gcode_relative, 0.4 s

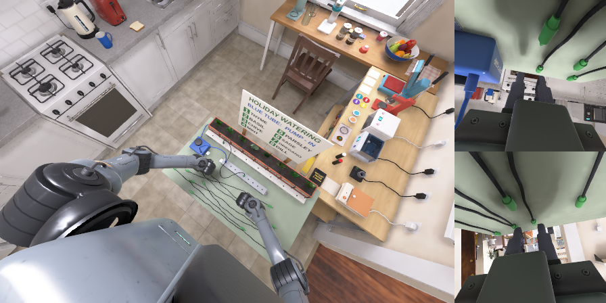R 254 -189 930, -2 -75 -67, 100 -3 1, 25. L 272 375 930, -4 74 -67, -100 -6 0, 21. Base. Camera 202 31 1891, 25 19 -95, 60 -80 0

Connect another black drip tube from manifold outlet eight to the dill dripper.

M100 (base) -0.8 -75.5 0.0
